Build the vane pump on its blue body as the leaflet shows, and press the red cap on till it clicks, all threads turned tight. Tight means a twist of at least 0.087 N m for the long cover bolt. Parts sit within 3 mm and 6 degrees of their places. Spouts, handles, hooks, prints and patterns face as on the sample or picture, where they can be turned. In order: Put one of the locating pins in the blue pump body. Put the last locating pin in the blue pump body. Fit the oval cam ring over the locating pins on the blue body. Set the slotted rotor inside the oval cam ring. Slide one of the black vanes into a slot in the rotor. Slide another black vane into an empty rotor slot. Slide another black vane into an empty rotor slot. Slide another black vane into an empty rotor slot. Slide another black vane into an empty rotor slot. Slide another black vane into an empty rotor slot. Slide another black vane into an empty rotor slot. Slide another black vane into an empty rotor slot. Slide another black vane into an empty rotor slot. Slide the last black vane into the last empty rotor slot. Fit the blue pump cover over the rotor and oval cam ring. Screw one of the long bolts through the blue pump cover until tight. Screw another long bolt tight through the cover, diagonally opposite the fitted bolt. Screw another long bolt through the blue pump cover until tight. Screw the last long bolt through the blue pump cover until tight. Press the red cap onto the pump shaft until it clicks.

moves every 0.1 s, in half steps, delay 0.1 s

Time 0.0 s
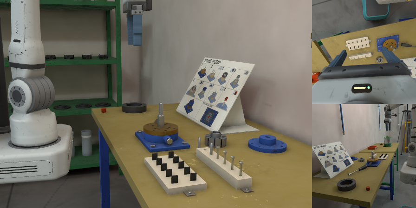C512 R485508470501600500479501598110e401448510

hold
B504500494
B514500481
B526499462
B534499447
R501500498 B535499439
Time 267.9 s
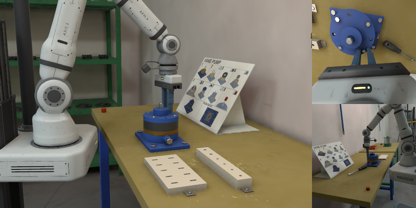C512 R510569542501600501440500580018e441452519

R500500500500388500500
R500500500498388499500
R500500500498388499500
R500498500500388500500
R500500500500388500500
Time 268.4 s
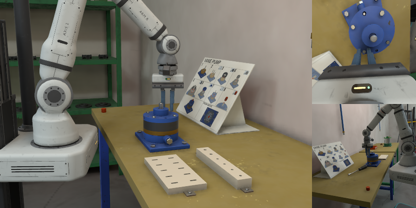C512 R510569542501600500401501488018e441452519

R500500500500388500500
R500500500500396500500
R500500500500436500500
R500500500500476500500
hold
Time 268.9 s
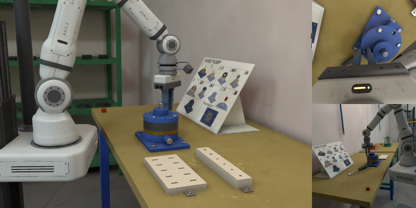C512 R510569542501600500447501415018e441452519

hold
R500500500500502500482
hold
R500500500500500500500
hold
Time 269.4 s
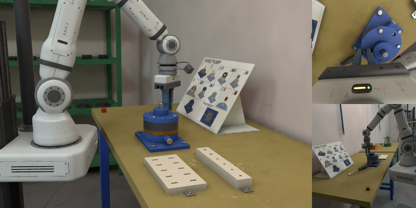C512 R510569542501600500448501414012e441452519

hold
hold
R500498500500504500500
R500498500500528500500
R502498501500556500500
R502498501500582500500
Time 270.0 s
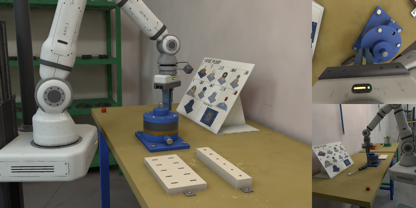C512 R510569542501600500442501419009e441452519

R502498501500602500500
R502498501501610498500
R502498501501612498500
R502498501500612500500
R502498501500612500500
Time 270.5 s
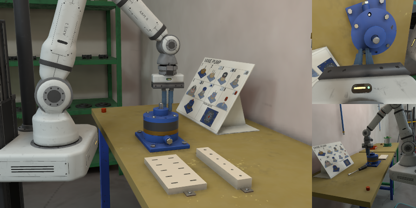C512 R510569542501600500400501496009e441452519

R502498501500612500500
R502498501500614500500
R502498501501614498500
R502498501501612498500
R502498501500612500500
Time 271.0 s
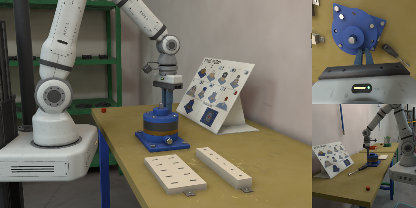C512 R510569542501600500438500578009e441452519

R502498501500612500500
R503498500500612500500
R503498500500612500500
R503498500501612498500
R503498500500612497500
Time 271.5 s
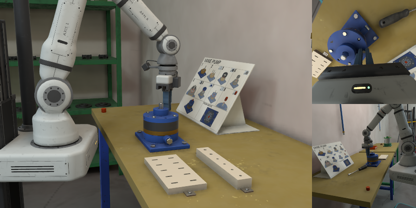C512 R510569542500600500545499589009e441452519

R503498500498612499500
R503498500500612500500
R503498500500612500500
R503498500500612500500
R501498498501612498500
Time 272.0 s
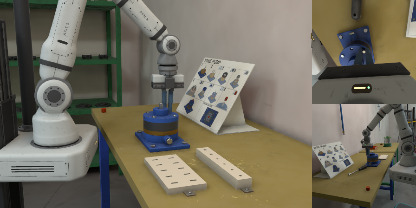C512 R510569542501600500600499506009e441452519

R501498498500612497500
R501498498500612500500
R500498500500604500500
R500498500500566500500
R500498500500524500500
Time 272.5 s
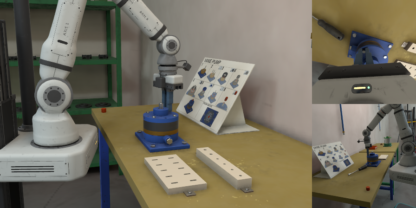C512 R510569542501600501558500418009e441452519

hold
hold
R500498500500500500510
R500498500500500500509
hold
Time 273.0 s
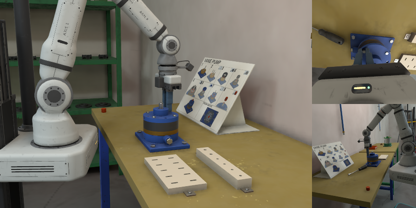C512 R510569542501600501548500412015e441452519

R500500500
R500500500500494500500
R500500500500472500500
R500500500500444500500
R500500500500418500500
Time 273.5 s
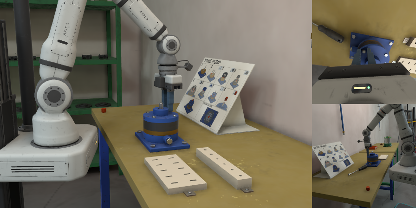C512 R510569542501600501556500417018e441452519

R500500500500398500500
R498500499500390500500
R500500500500388500500
R500500500500388500500
R500500500500388500500
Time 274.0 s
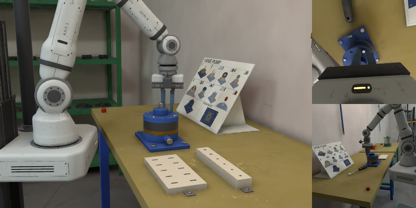C512 R510569542501600501600499504018e441452519

R500500500500388500500
R500500500500388500500
R500500500500388500500
R500498500500388500500
R500498500500388500500
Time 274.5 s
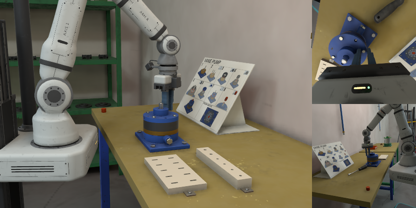C512 R510569542501600501548499588018e441452519

R500500500500388500500
R500500500500388500500
R498500499500388500500
R498500499500388500500
R500500500498388499500
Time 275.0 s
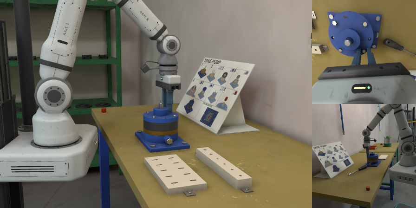C512 R510569542501600501448500586018e441452519

R500500500498388499500
R500500500500388500500
R500498500500388500500
R500498500500388500500
R500500500500388500500
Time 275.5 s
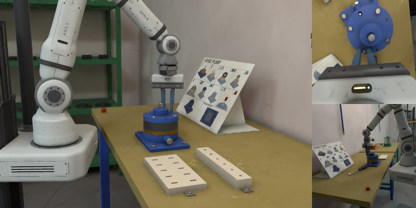C512 R510569542501600500400501499018e441452519

R500500500500390500500
R500500500500390500500
R500500500500396500500
R500500500500434500500
R500500500500476500500
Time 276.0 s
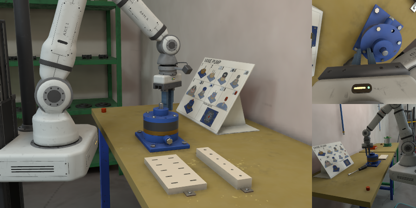C512 R510569542501600500445501417018e441452519

hold
R500500500500500500500
R500500500500500500482
hold
hold
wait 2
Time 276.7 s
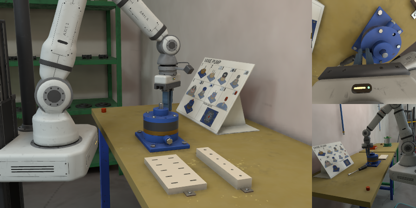C512 R510569542501600500449501414009e441452519

hold
R500498500500504500500
R500498500500528500500
R500498500500556500500
R502498501500582500500
R502498501500602500500
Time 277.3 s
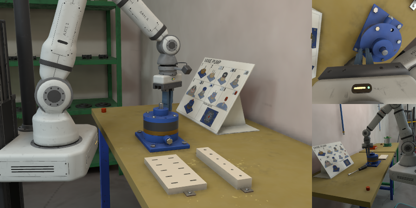C512 R510569542501600500432501427009e441452519

R502498501500610500500
R502498501500612500500
R502498501500612500500
R502498501500612500500
R502498501500612500500
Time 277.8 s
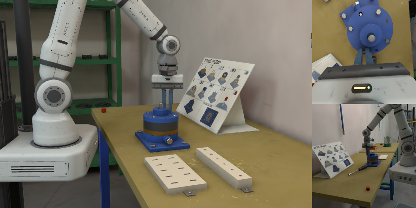C512 R510569542501600500401501517009e441452519

R502498501500612500500
R502498501500612500500
R502498501498612499500
R502498501498612499500
R502498501501612498500
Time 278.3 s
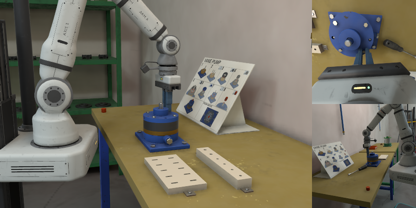C512 R510569542501600500465500594009e441452519

R503498500501612498500
R503498500501612498500
R503498500500612500500
R503498500500612500500
R503498500500612500500
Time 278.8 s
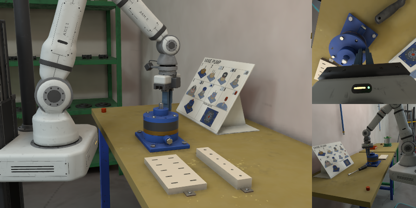C512 R510569542501600500563499578009e441452519

R503498500500612497500
R503498500498612499500
R501498498500612500500
R501498498501612498500
R501498498501612498500
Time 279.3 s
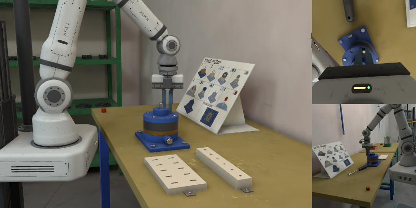C512 R510569542501600500599499485009e441452520

R501498498500612500500
R500498500500604500500
R500498500500566500500
hold
hold
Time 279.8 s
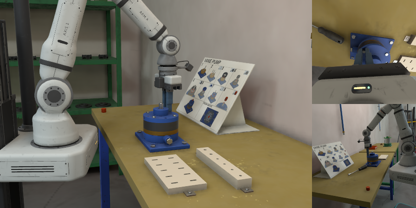C512 R510569542501600501550500413009e441452519

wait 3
R500496500
hold
hold
R500496500500500500510
R500496500500500500509
R500498500
hold
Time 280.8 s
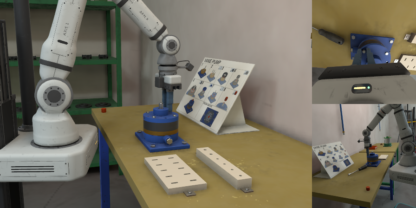C512 R510569542501600501549500413018e441452519

R500500500500486500500
R500500500500460500500
R500500500500430500500
R500500500500406500500
R500500500500394500500
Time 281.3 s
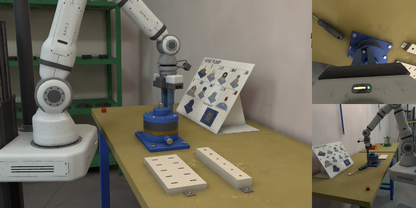C512 R510569542501600501565500424018e441452519

R498500499498388499500
R500500500498388499500
R499498502500388500500
R500500500500388500500
R500500500500388500500
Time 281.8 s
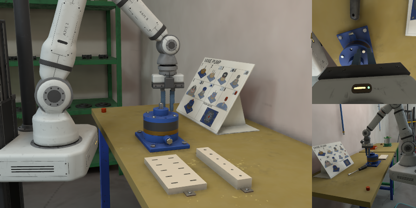C512 R510569542501600500597499524018e441452519

R500500500499388502500
R500500500499388502500
R500500500500388500500
R500498500500388500500
R500498500500388500500
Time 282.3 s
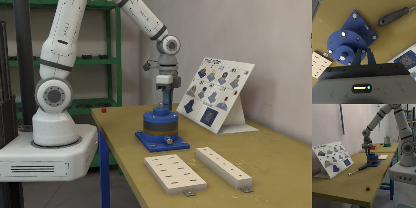C512 R510569542501600500528499596018e441452520

R500500500500388500500
R498500499500388500500
R498500499500388500500
R500500500500388500500
R500500500500388500500
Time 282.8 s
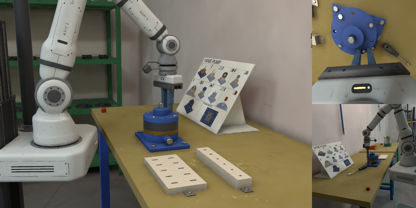C512 R510569542501600501432500573018e441452519

R500500500498388499500
R500500500498388499500
R500498500500388500500
R500498500500388500500
R500500500500388500500
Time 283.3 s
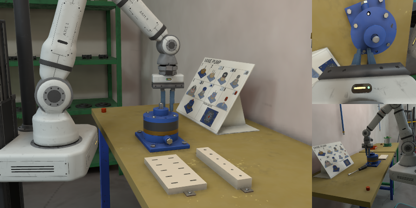C512 R510569542501600500402501478018e441452519

R500500500500388500500
R500500500500414500500
R500500500500458500500
hold
hold
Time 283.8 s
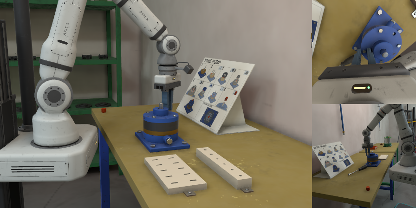C512 R510569542501600500448501414018e441452519

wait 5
R498500499500500500482
hold
R500500500
hold
hold
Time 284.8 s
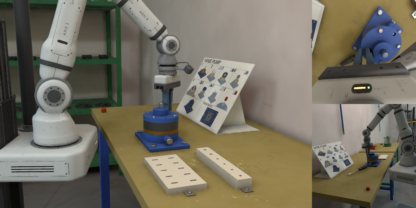C512 R510569542501600500448501414010e441452519

hold
R502500501500514500500
R502500501500540500500
R502500501500570500500
R502500501500596500500
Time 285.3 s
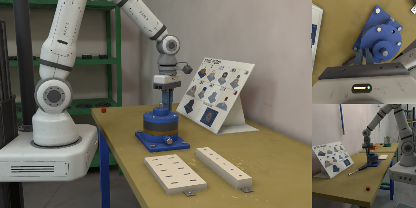C512 R510569542501600500442501419009e441452519

R502500501500608500500
R502500501500612500500
R502500501500614500500
R502500501500614500500
R502500501500614500500
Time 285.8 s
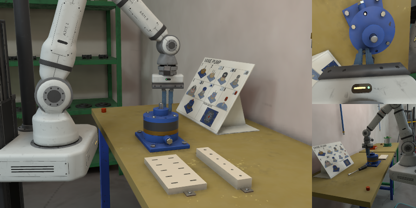C512 R510569542501600500400501506009e441452519

R502500501500612500500
R502500501500612500500
R502500501500614500500
R502500501500614500500
R502500501500614500500
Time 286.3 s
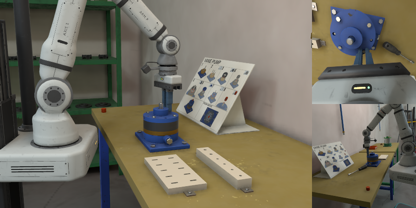C512 R510569542501600500445500584009e441452519

R502500501500614500500
R502500501500614500500
R502500501500612500500
R502500501500612500500
R502500501500614500500
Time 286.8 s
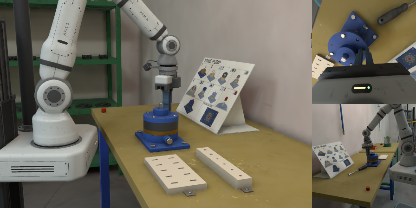C512 R510569542501600500554499584009e441452520

R502500501500614500500
R502500501500614500500
R502500501500614500500
R502500501500614500500
R502498501500612500500
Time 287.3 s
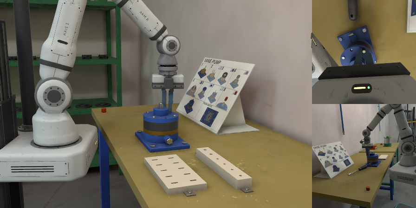C512 R510569542501600500600499496009e441452520

R502498501498612499500
R502498501498614499500
R502498501501590498500
R502498501501544498500
hold
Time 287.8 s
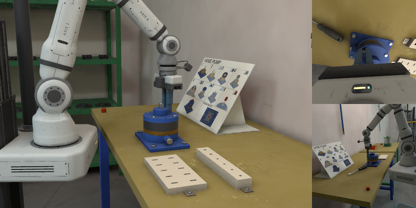C512 R510569542501600500558500419009e441452520

R502498501500502500500
hold
hold
R502500501500500500510
R502500501500500500509
hold
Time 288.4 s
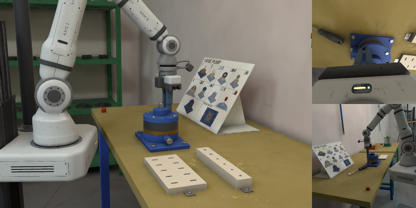C512 R510569542501600500549500413009e441452520

hold
R498500499
hold
R500500500500486500500
R500500500500458500500
R500500500500430500500
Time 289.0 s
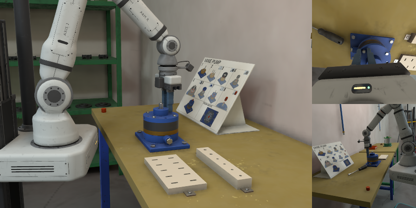C512 R510569542501600500552500415018e441452520

R500500500500406500500
R500500500500392500500
R500500500500388500500
R500500500500388500500
R500500500500388500500
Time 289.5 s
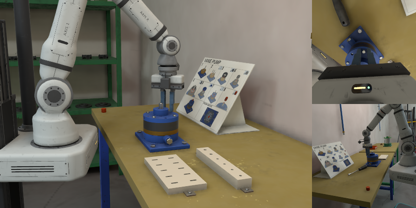C512 R510570542501600500599499483018e441452520

R498500499500388500500
R498498499500388500500
R500498500500388500500
R500500500500388500500
R500500500500388500500
